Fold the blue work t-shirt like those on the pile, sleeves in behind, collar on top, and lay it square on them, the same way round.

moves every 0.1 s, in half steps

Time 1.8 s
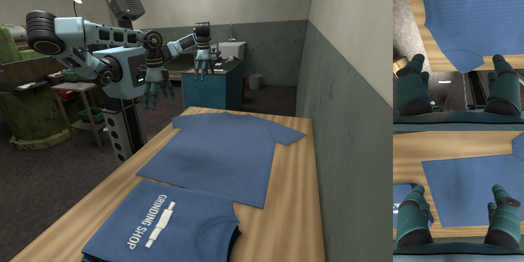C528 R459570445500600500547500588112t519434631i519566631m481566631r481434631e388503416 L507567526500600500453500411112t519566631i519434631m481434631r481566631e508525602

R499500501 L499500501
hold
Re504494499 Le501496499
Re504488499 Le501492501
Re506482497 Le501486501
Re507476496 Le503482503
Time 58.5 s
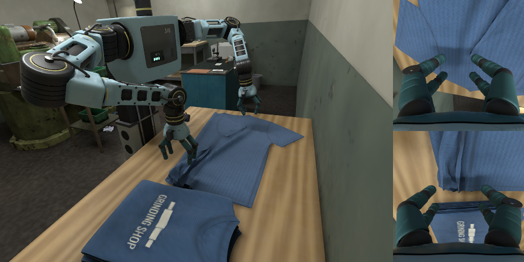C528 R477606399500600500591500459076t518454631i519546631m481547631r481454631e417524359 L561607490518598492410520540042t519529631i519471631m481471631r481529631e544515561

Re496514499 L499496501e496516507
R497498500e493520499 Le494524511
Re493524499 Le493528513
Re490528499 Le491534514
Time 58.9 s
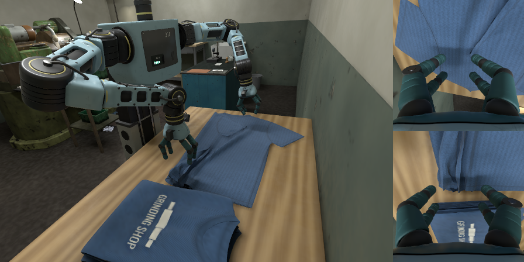C528 R477605399500600500591500459076t518454631i519546631m481547631r481454631e416527359 L561607491518598492410520540042t519529631i519471631m481471631r481529631e543518563

Re492534500 Le491538514
Re492534500 Le489538514
Re493534499 Le491538511
Re493536499 Le490542513
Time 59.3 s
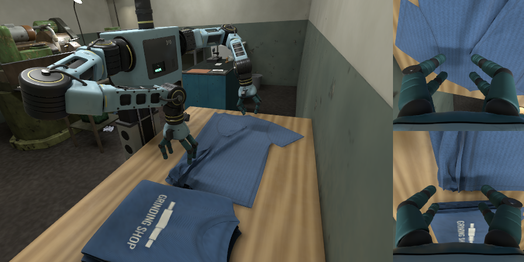C528 R477605399500600500591500459076t518454631i519546631m481547631r481454631e414532359 L561607491518598492410520540042t519529631i519471631m481471631r481529631e541524566

R499500501e493540499 L497500500e491546511
Re494538500 Le491544511
Re497534500 Le494540508
Re497528500 L499500501e494532506
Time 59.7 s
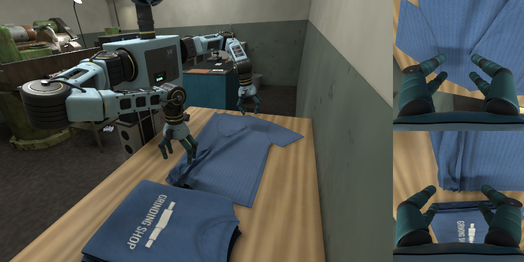C528 R477605399500600500591500459076t518454631i519546631m481547631r481454631e413538359 L561607490518598492410520540042t519529631i519471631m481471631r481529631e540531568

R497502500e500522500 L499502501e497524503
Re500516500 Le499518501
hold
hold
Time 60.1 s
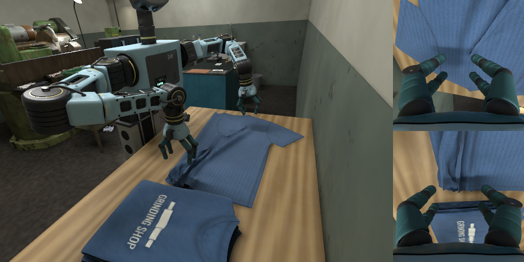C528 R477605399500600500591500459076t518454631i519546631m481547631r481454631e412541359 L561607491518598492410520540042t519529631i519471631m481471631r481529631e539535568

hold
hold
R510502496t500510500i500490500m500489500r500511500 L507500496t500495500i500505500m500505500r500495500
R521500490t500511500i500488500m500488500r500513500 L518500493501500501500
R535500482t500511500i500489500m500488500r500512500 L531500486501500504500t500499500i500501500m500502500r500499500
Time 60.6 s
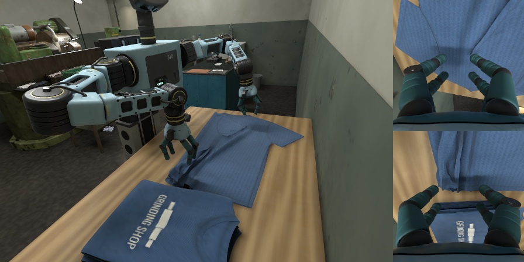C528 R478606398500600500591500459063t518461632i519540631m481540631r481461631e414541359 L562607490518598492410520540036t519526631i519474631m481474631r481526631e540535568

R547500476t500512500i500488500m500488500r500512500 L542500483503500506500t500495499i500509498m500509498r500491498
R557502469t500512500i500488500m500488500r500512500 L550500479503500506500t500500501i500501500m500501500r500499500
R564502465t500503499i500496499m500496499r500504499 L555502476503500506500t500495499i500507498m500507498r500493498
R568504463t500510497i500484496m500484496r500516496 L561504473501500507500t500501501i500498501m500498501r500502501
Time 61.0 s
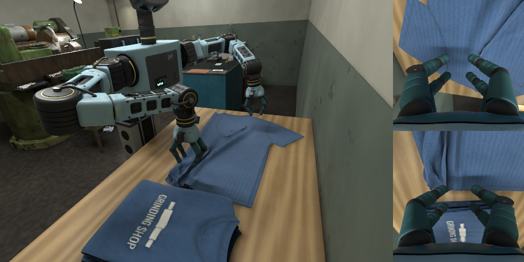C528 R487606393499600500591501459039t518473631i519528631m481528631r481473631e420542358 L570607487514599494410515540030t519524631i519478630m481478631r481522630e543533562

R572506462t500504499i500496499m500496499r500503499 L565504472503500508500
R575508462t500511498i500485497m500486497r500514497 L568506472503500508500
R578510459t500498501i500502501m500503501r500497501 L569508470504500507500t500501500m500498500
R578510459t500497501m500503502r500496502e561498507 L571510469504500507500
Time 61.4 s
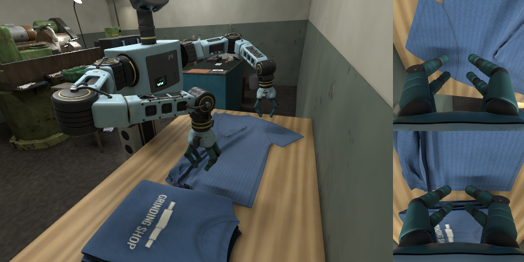C528 R499607387499600500591501459021t518481630i519518629m481518629r481482629e429543359 L581609482509600496409510540032t519524631i519476631m481477631r481524631e548533553

R576512461i500506502m500506502 L571512469503500508500e526502424
R572514462 L569514470504500510500
R571516463 L567516470503500508500
R567518465 L564516473504500507500
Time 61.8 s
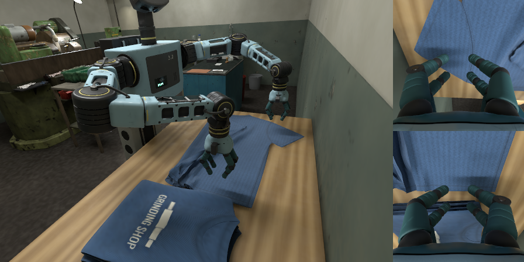C528 R511610381499600500591501459031t518476631i519524631m481524631r481476631e439543360 L592611478503600499409503540032t519524631i519476631m481476631r481524631e552534541

R562520469 L558518473503500506500
R557526472 L552524476
R550534476 L548530477
R544540479 L541536482
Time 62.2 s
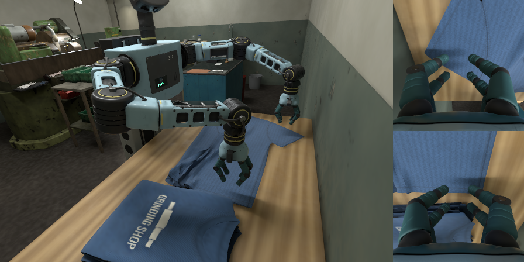C528 R521614376499600500591501459032t518476631i519524631m481524631r481476631e447545363 L601615473499600500409499540032t519524631i519476631m481476631r481524631e553538529

R537542483 L535538485
R528540486 L530534487
R521534490 L524528490
R513522493
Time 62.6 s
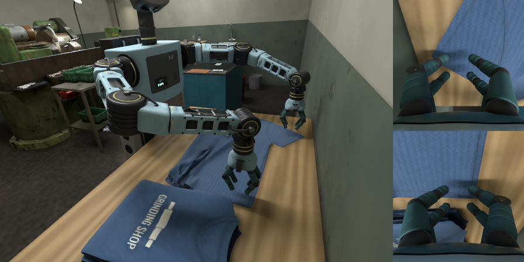C528 R527620373499600500591501459032t518476631i519524631m481524631r481476631e452548366 L607621471499600500409499541032t519524631i519476631m481476631r481524631e553543521

L504508499
hold
hold
hold
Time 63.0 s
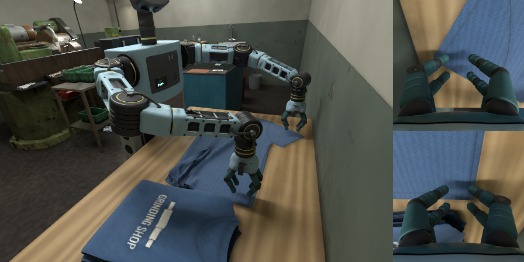C528 R528622373500600500591500459032t518476631i519524631m481524631r481476631e453549367 L608622470500600500409500541032t519524631i519476631m481476631r481524631e553544519

hold
hold
L497498500
R497498500
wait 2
R499502499 L497502500
R500508500 L497506500
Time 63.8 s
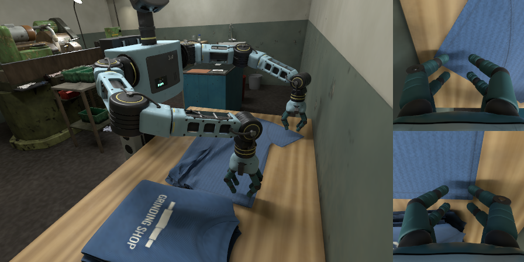C528 R528622373500600500591500459032t518476631i519524631m481524631r481476631e453549367 L608622470500600500409500541032t519524631i519476631m481476631r481524631e553544519

R500514500 L499512499
R500516500 L499516499
R500520497 L499520496
R500522497 L497522494
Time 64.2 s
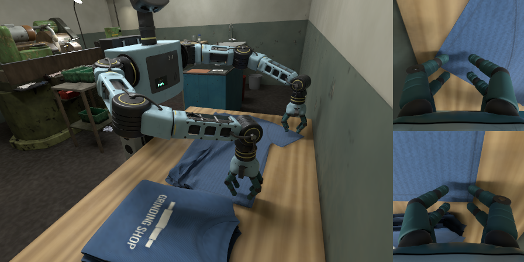C528 R528625372500600500591500459032t518476631i519524631m481524631r481476631e454550367 L608625470500600500409500540032t519524631i519476631m481476631r481524631e552546518

R500524497 L499522496
R500524497 L497522497
R500522497 L497522497
R500520497 L497520497
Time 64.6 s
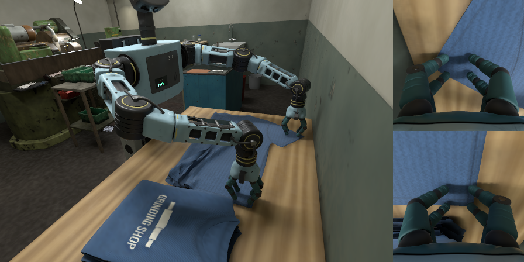C528 R529629372500600500591500459032t518476631i519524631m481524631r481476631e455552368 L608629469500600500409500540032t519524631i519476631m481476631r481524631e552548515

R500518497 L497518497
R499514499 L497514497
R500508500
L497504500
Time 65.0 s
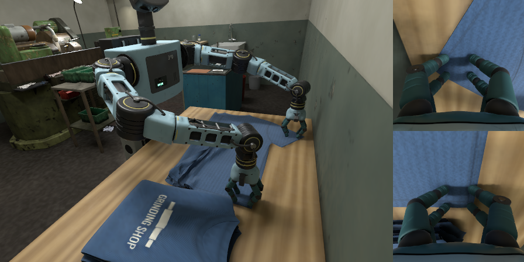C528 R529631371500600500591500459032t518476631i519524631m481524631r481476631e455553369 L608630468500600500409500541032t519524631i519476631m481476631r481524631e551550513

hold
hold
R496504501t500504500i500495500m500496500r500505500 L496504501t500495500i500505500m500505500r500495500
R494504503 L494504503
R493504504t500504500m500496500 L492504503t500495500i500505500r500495500
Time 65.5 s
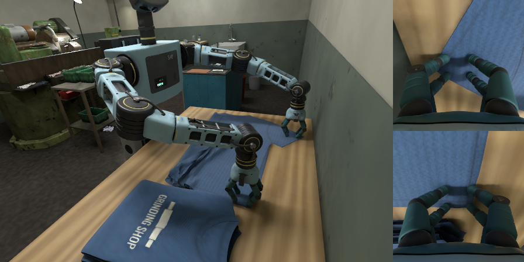C528 R528631372500600500591500459027t518478631i519521631m481522631r481478631e455554369 L608630468500600500409500541027t519521631i519479631m481479631r481521631e551550513

R493504504t500504500i500495500m500496500r500505500 L490504504t500495500i500505500m500505500r500495500
R492504503t500504500i500495500m500496500 L490504504t500495500i500505500m500504500r500495500
R492504503t500504500m500496500r500504500 L490504504t500495500i500505500m500504500r500495500
R492504503t500504500i500495500m500496500r500504500e494494497 L492504506t500495500i500505500m500505500r500495500
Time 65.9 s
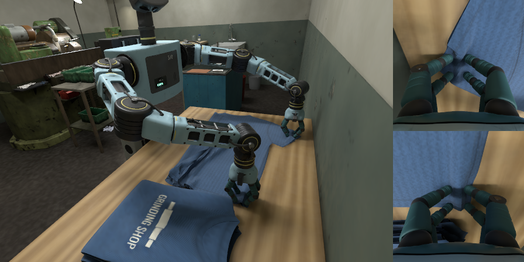C528 R527631372500600500591500459018t518483631i519517631m481518631r481482631e454553368 L607630469500600500409500541016t519516631i519484631m481483631r481516631e552549515

R492504503t500504500i500495500m500496500r500504500 L492504506t500495500i500505500r500496500
R492504503t500504500i500495500m500496500r500504500 L492504506t500495500i500505500m500504500r500496500
R490504504t500504500i500495500m500496500r500504500 L492504506t500495500i500505500m500505500r500496500
R490504504t500504500i500495500m500496500 L492504506t500495500i500504500r500496500
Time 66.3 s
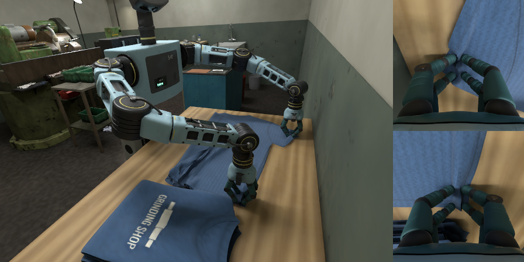C528 R526631372500600500591500459009t518487631i519512631m481514631r481487630e453552368 L606630469500600500409500541005t519510631i519489631m481488631r481512631e552549517

R490504504t500504500i500495500m500496500r500504500 L492504506t500495500i500504500m500504500r500496500
Rt500504501i500495500m500501501r500498501 L493504504t500495500i500505500m500505500r500496500
Rt500504500i500494499m500502500 Lt500495500r500496500
Rt500505500i500499499 Lt500494499i500501499m500505500r500496500
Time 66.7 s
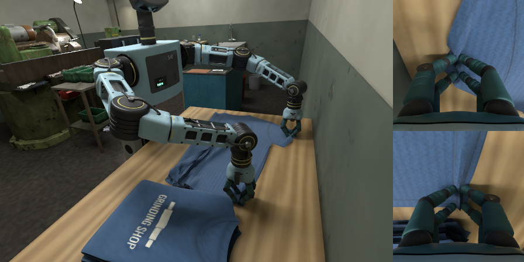C528 R526631373500600500591500459003t518490632i519510632m481513631r481488631e452552367 L605630470500600499409500540001t519507632i519490632m481491631r481508631e552548519

Rt500506499i500499499 Lt500499499i500501499m500506500r500501500
Rt500504498i500493497m500495498r500505498 Lm500507499r500501500
Rt500512493i500479490m500482492r500518492 Lt500494497i500509497m500508496r500492497
Rt500519489i500468482m500471485r500528485 Lt500485493i500521490m500519489r500479490
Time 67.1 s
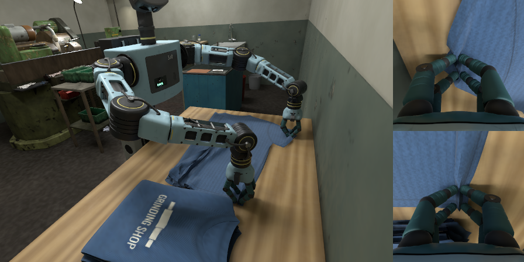C528 R525631373500600500591500459001t518492631i519509631m481510629r481491630e452552367 L605630470500600500409500541001t519506631i519489631m481493632r481510632e552548518

Rt500522488i500467479m500472483r500528483 Lt500478488i500531482m500529481r500468481
L497504503t500476486i500533479m500532478r500467478
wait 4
R499500501 L499500501
R499496501 L499498501
R500492500 L499492501
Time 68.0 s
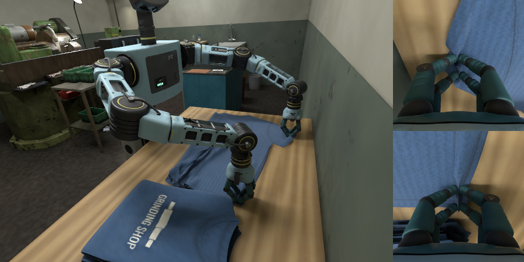C528 R525631373500600500591500459000t518492631i519508631m481508629r481492629e452552367 L605630470500600500409500541000t519506631i519490631m481493632r481508631e552548519

R501488499t500522487 L499488501
R501484499 L499484501
R501484499 L501484501
R507486499 L501486501
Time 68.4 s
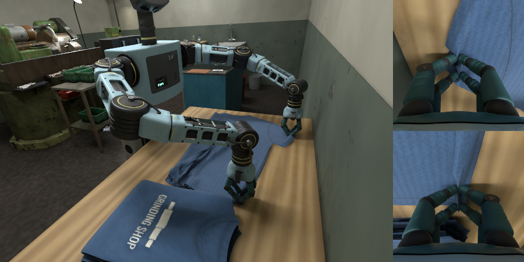C528 R526629373500600500591500459000t518492631i519508631m481508629r481492629e452552367 L605628470500600500409500541000t519506631i519490631m481493632r481508631e553547519

R510488499 L503490503
R517490500 L504492504
R520490500 L506492508
R524490501 L507492510
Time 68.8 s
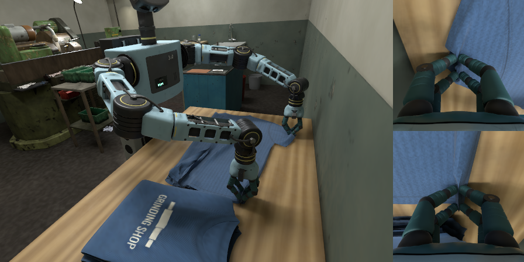C528 R528627372500600500591500459000t518492631i519508631m481508629r481492629e455551368 L606627470500600500409500540000t519506631i519490631m481493632r481508631e553546519

R530492501 L508492511
R533494501 L510494513
R534496503 L508496514
R533496501 L508496514
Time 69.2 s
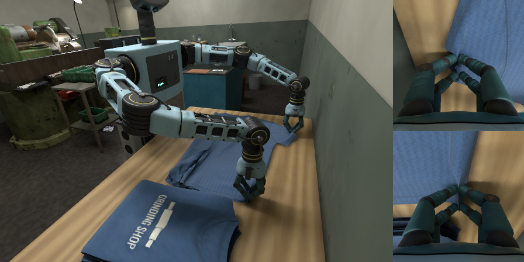C528 R534626373499600500591501459000t518492631i519508631m481508629r481492629e459552371 L608626472500600500409500540000t519506631i519490631m481493632r481508631e553546519

R530496501 L508496514
R525496500 L507496513
R521498501 L504498510
R513498501 L501498507
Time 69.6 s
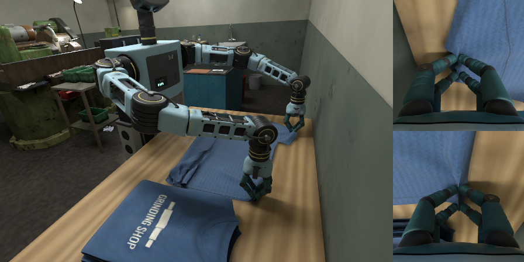C528 R538626373499600500591501459000t518492631i519508631m481508629r481492629e464552375 L610626473500600500409500540000t519506631i519490631m481493632r481508631e553547519

hold
hold
hold
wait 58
L494490503
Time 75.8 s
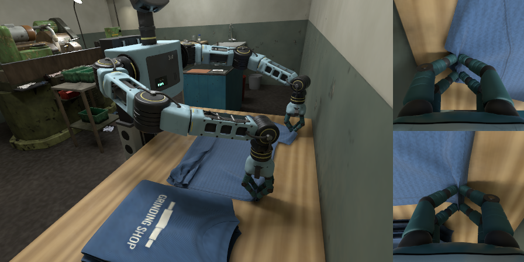C528 R540626373500600500591500459000t518492631i519508631m481508629r481492629e465552375 L610626474500600500409500541000t519506631i519490631m481493632r481508631e553547519

R496494501 L492482503
R496492501 L487472504
R494488503 L484466504
R492488503 L480458508
